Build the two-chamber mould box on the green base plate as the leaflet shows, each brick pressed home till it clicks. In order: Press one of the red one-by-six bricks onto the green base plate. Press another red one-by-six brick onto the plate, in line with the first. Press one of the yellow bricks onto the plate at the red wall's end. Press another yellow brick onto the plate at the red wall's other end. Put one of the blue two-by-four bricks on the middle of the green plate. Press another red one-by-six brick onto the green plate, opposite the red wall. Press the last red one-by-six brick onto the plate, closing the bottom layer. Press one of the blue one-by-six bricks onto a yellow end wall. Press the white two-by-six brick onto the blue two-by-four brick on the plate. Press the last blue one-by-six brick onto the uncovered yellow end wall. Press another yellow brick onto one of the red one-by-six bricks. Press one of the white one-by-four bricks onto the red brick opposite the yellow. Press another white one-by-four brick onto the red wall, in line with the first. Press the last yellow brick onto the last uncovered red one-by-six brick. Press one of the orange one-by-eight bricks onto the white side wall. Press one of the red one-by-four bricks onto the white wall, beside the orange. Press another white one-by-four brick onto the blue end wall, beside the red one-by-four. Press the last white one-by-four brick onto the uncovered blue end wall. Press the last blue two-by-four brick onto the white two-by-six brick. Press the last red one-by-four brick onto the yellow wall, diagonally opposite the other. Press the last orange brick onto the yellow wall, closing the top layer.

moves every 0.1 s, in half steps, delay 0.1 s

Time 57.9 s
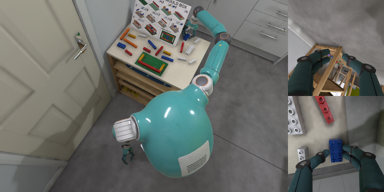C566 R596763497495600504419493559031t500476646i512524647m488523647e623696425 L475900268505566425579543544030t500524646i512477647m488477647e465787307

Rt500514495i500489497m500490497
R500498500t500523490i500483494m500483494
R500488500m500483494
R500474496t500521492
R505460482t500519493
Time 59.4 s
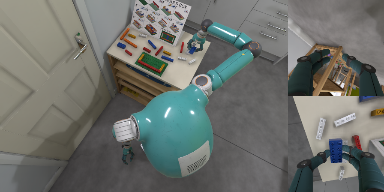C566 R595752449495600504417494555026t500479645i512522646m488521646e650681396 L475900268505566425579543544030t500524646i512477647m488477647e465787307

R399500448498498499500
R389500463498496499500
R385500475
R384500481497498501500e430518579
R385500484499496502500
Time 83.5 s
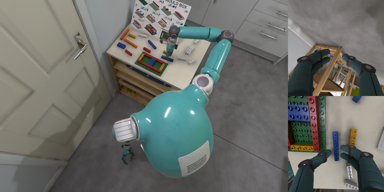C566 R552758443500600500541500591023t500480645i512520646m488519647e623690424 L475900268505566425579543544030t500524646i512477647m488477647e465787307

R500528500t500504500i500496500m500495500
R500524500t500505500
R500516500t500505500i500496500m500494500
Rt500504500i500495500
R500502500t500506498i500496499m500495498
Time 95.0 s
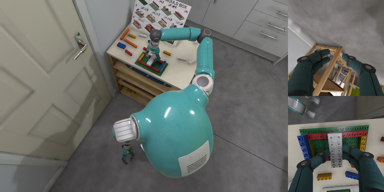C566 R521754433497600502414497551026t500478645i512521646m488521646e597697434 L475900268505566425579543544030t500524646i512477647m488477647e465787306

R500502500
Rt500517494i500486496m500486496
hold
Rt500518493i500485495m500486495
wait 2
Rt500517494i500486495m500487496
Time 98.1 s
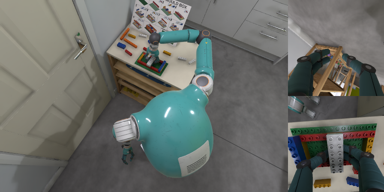C566 R521760434498600501414498551026t500478644i512521646m488521646e597700434 L475900268505566425579543544030t500524646i512477647m488477647e465787306

hold
hold
R500498500
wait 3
R502486501
R507474499500502500500
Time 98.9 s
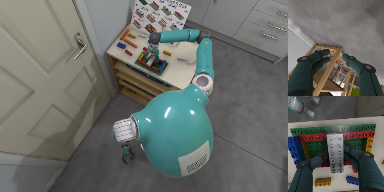C566 R522759434498600502414498551026t500478644i512521646m488521646e597699434 L475900268505566425579543544030t500524646i512477647m488477647e465787306

R521464498500508500500
R541458494500512500500
R568462494499518502500
R590474490499526502500
R604488490499530502500t500522491e603472456
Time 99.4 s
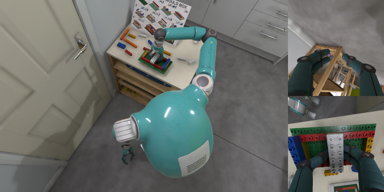C566 R533750433497600502420497560026t500478644i512521646m488521646e611693430 L475900268505566425579543544030t500524646i512477647m488477647e465787306

R607498489499532502500e607472445
R607512489500534500500e604476437
R602524489500532500500
R582540493500526500500
R558554496500520500500
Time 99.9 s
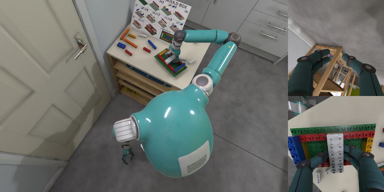C566 R561753430497600503442495581026t500478644i512521646m488521646e637687413 L475900268505566425579543544030t500524646i512477647m488477647e465787306

R532554499500512500500
R514546498500506500500
R512548499
R508548502497502496500t500519493i500482494m500482495
R501502503500500500500t500515495i500486496m500486497
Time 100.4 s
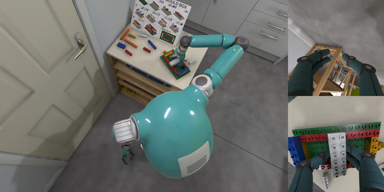C566 R566760429495600505448493585025t500479643i512521645m488522644e640687411 L475900268505567426579543544030t500524646i512477647m488477647e465787306

Ri500486497m500486498
Rt500516495
R500504500t500517494m500487497
hold
hold
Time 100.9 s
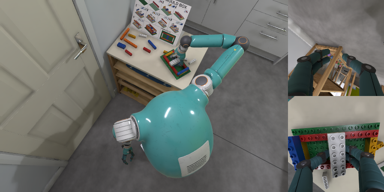C566 R566759430495600506448492585026t500478644i512521646m488521646e640687410 L475900268505566425579543544030t500524646i512477647m488477647e465787306

R500504500
R500502500
R500500500
R500498500498500499500t500522491i500482494m500483495
R499492502494500499500t500524490i500481493m500482494
R496482503491498500500
R494474504488498501500t500523490
R482474504487494500500
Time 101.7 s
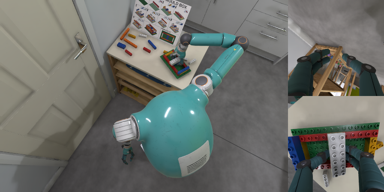C566 R566757430495600501448497585026t500479644i512521646m488521646e640687411 L475900268505566425579543544030t500524646i512477647m488477647e465787306

R462478508488488501500t500522491i500482494m500483494
R440486507494482499500
R420492506498476499500
R409496507500470500500
R404498507502470501500e412520554
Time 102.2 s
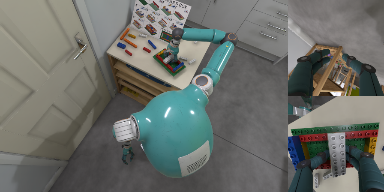C566 R551753432496600493435503576026t500478644i512521646m488521646e629691421 L475900268505566425579543544030t500524646i512477647m488477647e465787306

R404500507502470501500t500521492i500483494m500484495e407516546
R404502507500470500500e406518539
R415508508500474500500e413520530
R432516506500480500500e434518520
R456522502500486500500t500519493i500484495
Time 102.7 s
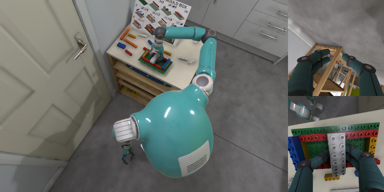C566 R527754434498600493417503556026t500479645i512521646m488522646e604697432 L475900268505566425579543544030t500524646i512477647m488477647e466787306

R477524502501492503500m500485495
R490522502501496503500t500518493i500485495
R497516501m500486495
R500508500i500486495m500486496
Rt500517493
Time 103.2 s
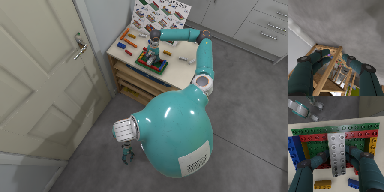C566 R522760434498600493414502551026t500478645i512521647m488522646e597701434 L475900268505566425579543544030t500524646i512477647m488477647e465787307

hold
R500500500t500517494
hold
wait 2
R501504498503500499500t500516494i500487496m500487496
R499510497504500500500m500488496
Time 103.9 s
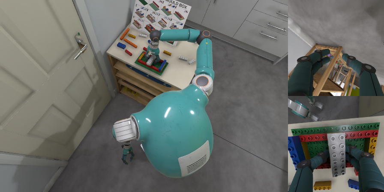C566 R522760434498600493414502552026t500478645i512521647m488522646e597701434 L475900268505566425579543544030t500524646i512477647m488477647e465787307

R499512497504500500500
R500510500t500512496i500491497m500491497
Rt500504499i500497499m500497499
Rt500499500i500501500m500501500
Rt500498500i500502500m500502500
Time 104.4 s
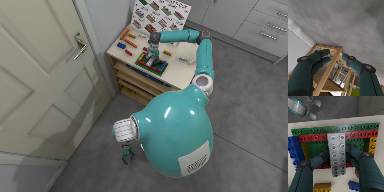C566 R522762434498600495414501552030t500476645i512523647m488523646e597702434 L475900268505566425579543544030t500524646i512477647m488477647e465787307

Rt500497500i500503500m500503500
Rt500496500i500504500m500504500
Rt500490500i500510500m500509500
Rt500492500i500508500
hold
hold
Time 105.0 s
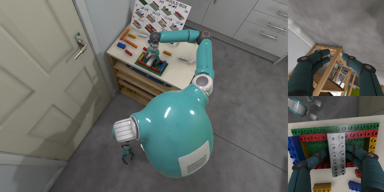C566 R522763434498600495414501552047t500467645i512531647m488532647e597702434 L475900268505566425579543544030t500524646i512477647m488477647e465787307

R500498500
R500484500501500498500
R501466498504498497500
R499454497505498498500
R499452497505498498500t500502500i500497500m500497500
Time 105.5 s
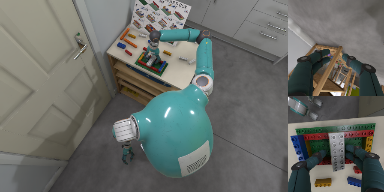C566 R522756434499600498414500551049t500467645i512533647m488533647e597699434 L475900268505566425579543544030t500524646i512477647m488477647e465787307

R499462497504498497500t500506499i500494499m500495499
R499474497t500502500i500498500m500497500
R498488499501498498500t500508499i500493499m500494499
R500496500t500499501i500501500m500500501
R500500500500500500500
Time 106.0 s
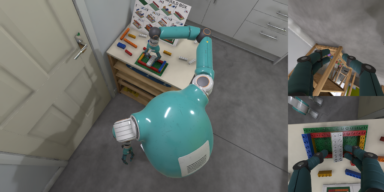C566 R522750433501600500413501550039t500472645i512527646m488528646e595696434 L475900268505566425579543544030t500524646i512477647m488477647e465787307

Rt500499501i500500501m500501501
Rt500504499i500496499m500497499
Rt500502500i500498500m500498500
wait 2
R496500503t500504500i500496500m500496500
R494502504t500505500m500495500
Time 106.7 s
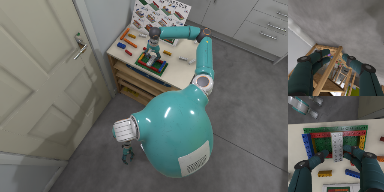C566 R522750433500600500413500550038t500472645i512527646m488527647e596696434 L475900268505566425579543544030t500524646i512477647m488477647e465787307

R495502502t500505500i500495500m500495500
Rt500505500i500496500m500495500
Rt500505500i500496500m500495500
Rt500505500i500496500m500495500
Rt500505500i500496500m500495500
